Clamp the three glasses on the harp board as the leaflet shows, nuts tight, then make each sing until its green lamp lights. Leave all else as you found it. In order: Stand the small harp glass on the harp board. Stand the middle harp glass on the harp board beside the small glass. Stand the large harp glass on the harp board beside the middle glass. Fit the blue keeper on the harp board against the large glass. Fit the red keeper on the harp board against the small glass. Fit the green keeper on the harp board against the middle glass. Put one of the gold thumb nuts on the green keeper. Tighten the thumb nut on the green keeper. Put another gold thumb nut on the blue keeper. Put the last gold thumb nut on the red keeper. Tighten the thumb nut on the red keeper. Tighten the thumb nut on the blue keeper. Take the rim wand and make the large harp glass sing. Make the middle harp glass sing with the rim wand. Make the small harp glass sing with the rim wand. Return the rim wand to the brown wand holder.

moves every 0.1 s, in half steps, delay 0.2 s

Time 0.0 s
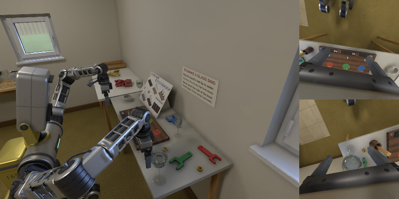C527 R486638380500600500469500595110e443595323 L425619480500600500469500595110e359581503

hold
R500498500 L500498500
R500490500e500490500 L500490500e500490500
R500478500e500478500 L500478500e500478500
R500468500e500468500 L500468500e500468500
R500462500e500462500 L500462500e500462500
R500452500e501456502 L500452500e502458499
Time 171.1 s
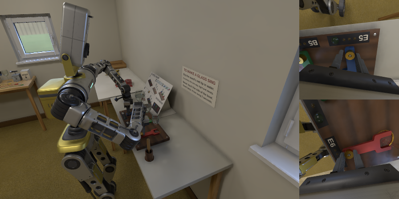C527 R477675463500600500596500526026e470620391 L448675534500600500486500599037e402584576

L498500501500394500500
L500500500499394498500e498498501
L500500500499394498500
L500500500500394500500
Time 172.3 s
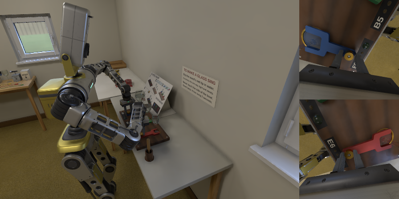C527 R477675463500600500597500524026e470620391 L448675534500600500413500451037e401585576

R498500501500502500511
hold
R500498500 L500500500500500500478
R502488499 L500500500500506500500
R502474499 L500500500500516500500
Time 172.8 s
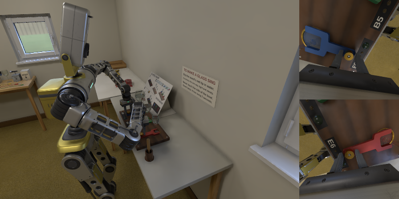C527 R476675463500600500597500523037e470620391 L448675534500600500413500451037e401585576

R501450497 L500500500500550500500
R503428490500496500500 L500500500500586500500e503494501
R511414464500486500500 L500500500500604500500
R520408438500476500500 L500500500500606500500
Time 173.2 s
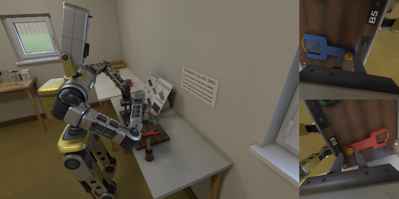C527 R477667462500600500597500523037e471619391 L448675534500600500403500475027e401585576

R528412418498468501500 L502500499500606500500
R530422406498464501500e512440415 L502500499500606500500
R534446394501462502500e501432396 L502500499500606500500
R536470383501462502500e483440387 L504500499500606500500
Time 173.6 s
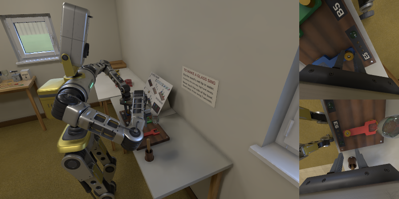C527 R481649448500600500591500541037e475610380 L447675534500600500413500550027e401584576

R537488378498464501500 L504500499500606500500
R537496378498464501500 L506500498500608500500
R538500380500464500500 L506498498502608499500
R536502383500466500500 L505498496502600499500e509494501
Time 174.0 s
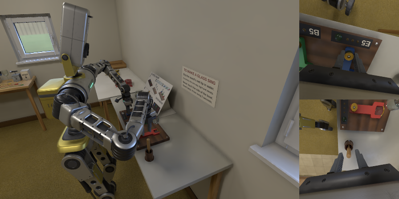C527 R489642424500600500577500564037e471599357 L447675535500600500473500596027e401584576

R532502399500470500500 L505498496499564498500
R526502418498476501500 L504498494499524498500
R518500445498484501500
R511500466500490500500
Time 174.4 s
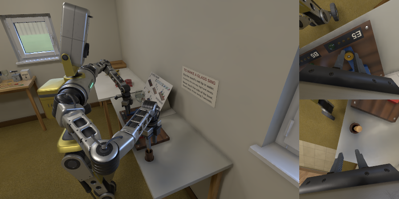C527 R495643401500600501560500580037e460594340 L447675535499600500530500595027e402583576

R505500485
hold
hold
L504498494499494498510
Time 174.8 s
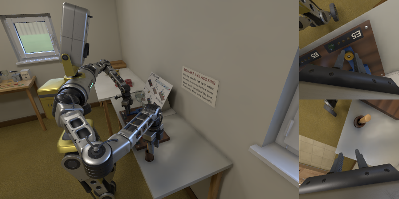C527 R498642395500600500554500584037e456592336 L447675535499600500530500595027e402583576

L504498494499482498509
L504498494499448498500
L502500499500414500500
L500502500500398500500
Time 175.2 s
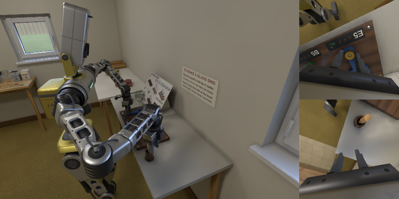C527 R498642394500600500555500584037e456592336 L448675534500600500521500598036e402583576

L500502500500394500500
L500500500500394500500
L500498500500394500500
L498500501500394500500
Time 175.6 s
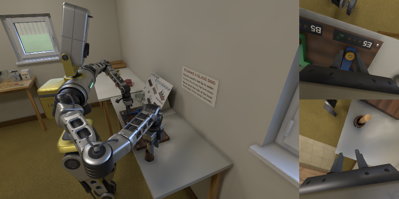C527 R498642395500600500555500584037e456592336 L448675534500600500449500586036e402584576

L500500500499394498500
L500500500499394498500e498498501
L500500500500394500500
L500500500500394500500
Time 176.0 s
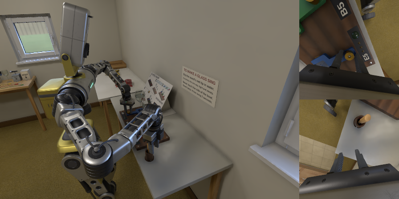C527 R498642395500600500555500584037e456592336 L448675534500600500403500526036e401585576

L500500500500402500479
L500500500500442500500
L500500500500492500500
L500500500500546500500
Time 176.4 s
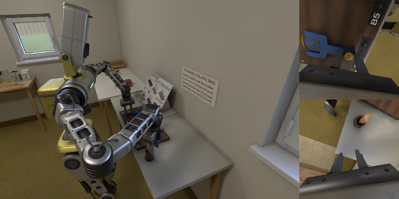C527 R498642395500600500555500584037e456592336 L448675534500600501410500456027e401585576

L500500500500586500500
L500500500500604500500e503494501
L500500500500606500500
L503500501500606500500
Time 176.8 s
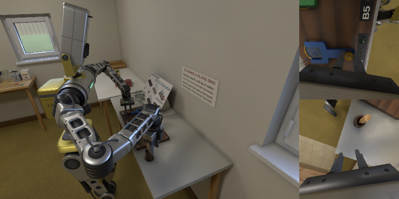C527 R498642395500600500555500584037e456592336 L448675534500600500400500494026e401585576

L503500501500606500500
L503500501500606500500
L504500501500606500500
L504500499500608500500
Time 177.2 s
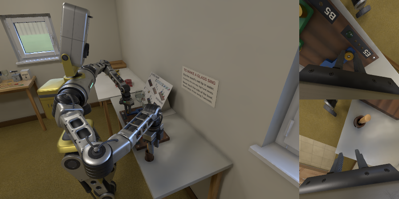C527 R498642395500600500555500584037e456592336 L447675534500600500425500566026e401584576

L506500498500608500500e507494502
L506500498500606500500
L505500496499598498510
L507500495499558498500
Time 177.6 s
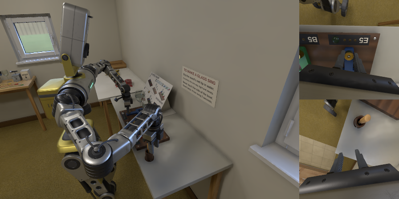C527 R498642395500600500555500584037e456592336 L447675535499600500493500600026e401584576

L505500496499508498500
L500500500500454500500
L498500501500414500500
L500500500500396500500
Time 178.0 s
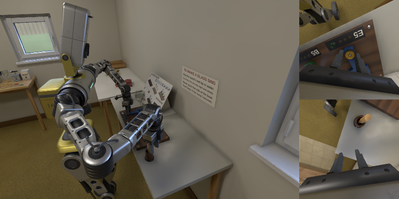C527 R498643394500600500555500584037e456592336 L448675534500600500521500598036e402584576

L502500499500394500500
L500500500500394500500
L500500500500394500500e503494501
L500500500500394500500
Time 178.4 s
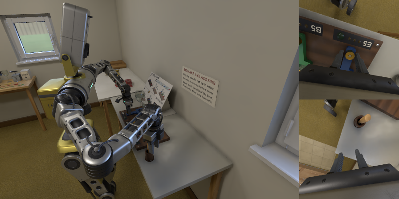C527 R498642395500600500555500584037e456592336 L448675534500600500449500586036e402584576

L502500499500394500500
L498502501500394500500
L500500500499394498500
L500500500500394500500
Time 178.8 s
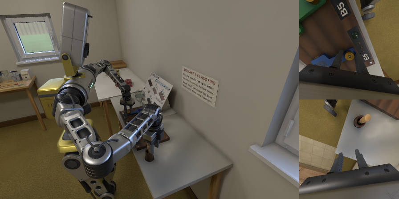C527 R498642395500600500555500584037e456592336 L448675534500600500403500526036e402584576

L500500500500402500479
L500500500500442500500
L500500500500492500500
L500500500500546500500
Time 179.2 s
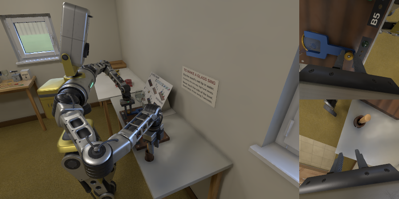C527 R498642395500600500555500584037e456592336 L448675534500600500410500456027e401585576

L500500500500586500500
L500500500500604500500
L500500500500606500500
L502500499500606500500
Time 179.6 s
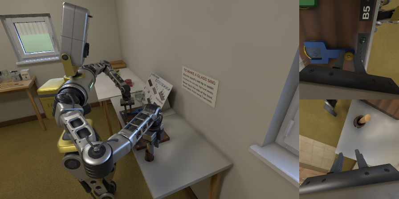C527 R498642395500600500555500584037e456592336 L448675534500600500400500494027e401585576

L503500501500606500500e504496501
L503500501500606500500
L504500501500604500500
L504500499500596500500
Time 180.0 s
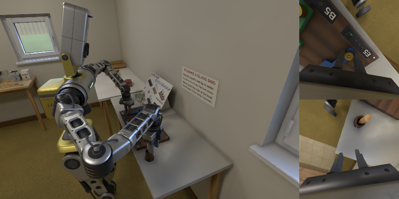C527 R498642395500600500555500584037e456592336 L447675534500600500424500566027e401584576

L506500498500582500500
L506500498499558498500
L503500497499536498500
L502500495499520498500
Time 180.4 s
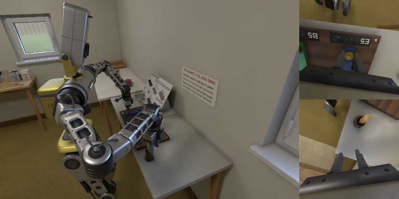C527 R498642395500600500555500584037e456592336 L448675535499600500479500598026e401584576

L501500496500510500500
hold
hold
L501500496500534500500e508496499
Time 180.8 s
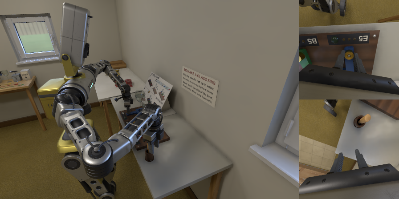C527 R498642395500600500555500584037e456592336 L448675535500600500490500599026e401584576

L501500496500562500500
L501500496498558501500
L501500496498540501500
L501500496500524500500
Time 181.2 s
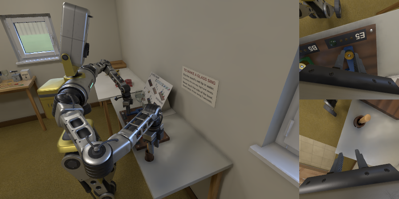C527 R498642395500600500555500584037e456592336 L448675535500600501516499599027e402584576

L501500496500512500500
hold
hold
L499500496498496501510
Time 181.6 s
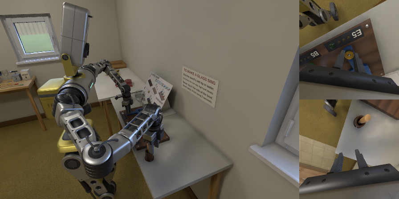C527 R498642395500600500555500584037e456592336 L448675535500600501529499596027e402584576

L499500496498486501509
L499500498500456500500
L500500500500428500500
L500500500500414500500
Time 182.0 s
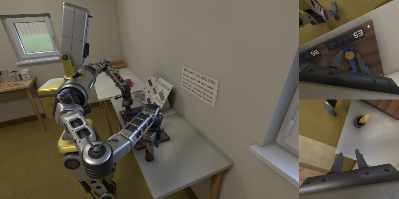C527 R498642395500600500555500584037e456592336 L448675534500600500522500598036e402584576

L498500501500412500500
L500500500499412498500
L500500500500412500500
L500500500500412500500
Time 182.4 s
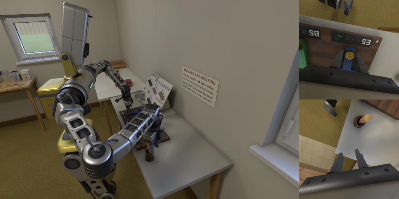C527 R498642395500600500555500584037e456592336 L448675534500600500461500592036e402584576

L500500500500418500479e503496501
L500500500500452500500
L501500497499496498500
L501500497500540500500
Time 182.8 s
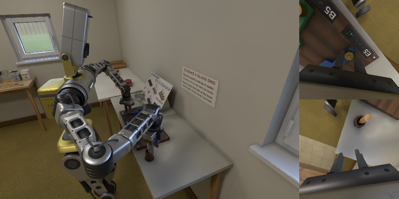C527 R498643395500600500555500584037e456592336 L447675535500600500416500554027e401584576

L501500497500574500500
L504500499500588500500
L504498499499592498500
L503498497498594501500
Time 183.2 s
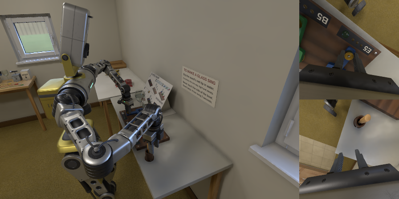C527 R498642395500600500555500584037e456592336 L447675535500600501438499578026e402584576

L503500497498594501500
L503500497500594500500
L502500495499586498510
L501500496500554500500
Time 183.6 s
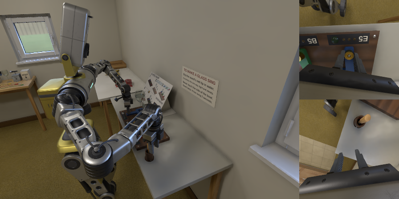C527 R498642395500600500555500584037e456592336 L448675535500600500497500600026e402584576

L499500496500510500500
L500500500500464500500
L500500500498430501500e502498499
L500500500500414500500
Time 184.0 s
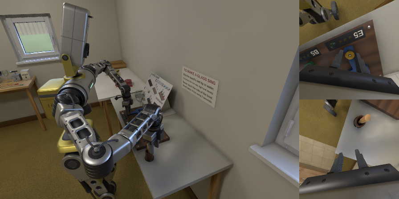C527 R498642395500600500555500584037e456592336 L448675534500600501521499598037e402584576

L500500500500412500500
L500500500500412500500
L500500500500412500500
L500500500499412498500
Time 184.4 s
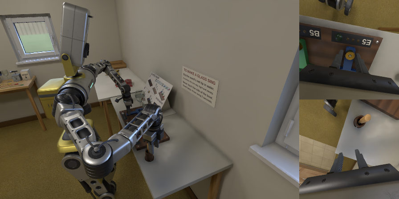C527 R498642395500600500555500584037e456592336 L448675534500600500461500592037e402584576

L500500500499420498478
L500500500500454500500
L503500497500496500500
L504500499500536500500
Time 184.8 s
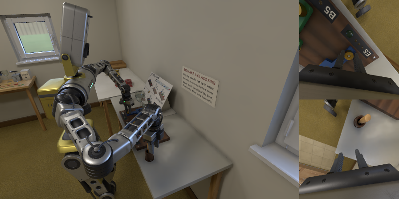C527 R498642395500600500555500584037e456592336 L447675535500600500416500554027e401585576

L504500499499568498500
L504498499499582498500e504492501
L503498497500584500500
L503498497500578500500
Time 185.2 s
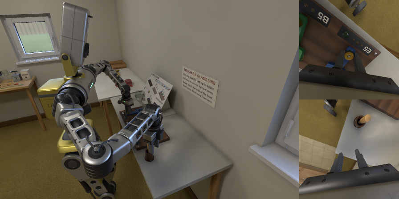C527 R498642395500600500555500584037e456592336 L447675535500600500436500577026e401585576

L503500497498566501500
L503500497497548499500
L502500495499534498500
L501498496500520500500
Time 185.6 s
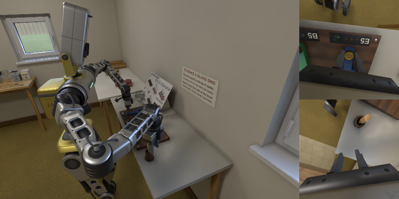C527 R498642395500600500555500584037e456592336 L448675535499600500479500598027e402584576

L501498496500510500500
hold
hold
L501498496498534501500
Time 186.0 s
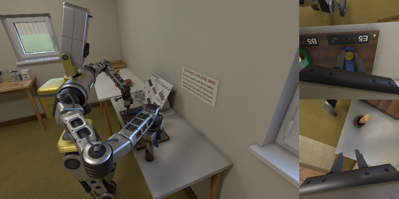C527 R498642395500600500555500584037e456592336 L448675535500600501490499600026e402584576

L501498496498560501500
L502500495500560500500
L502500495500544500500
L501500496498526501500
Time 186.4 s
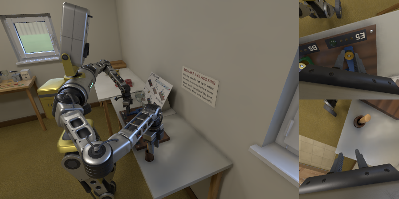C527 R498642395500600500555500584037e456592336 L448675535500600500514500599027e402584576

L499500496498514501500
hold
hold
L499500496500504500510
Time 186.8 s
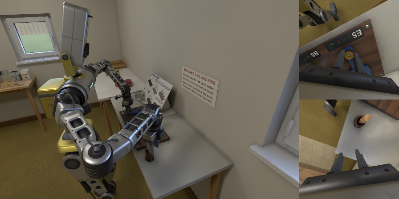C527 R498642395500600500555500584037e456592336 L448675535500600500529500596027e402584576

hold
L499500498500502500500
hold
R499502498 L500498500
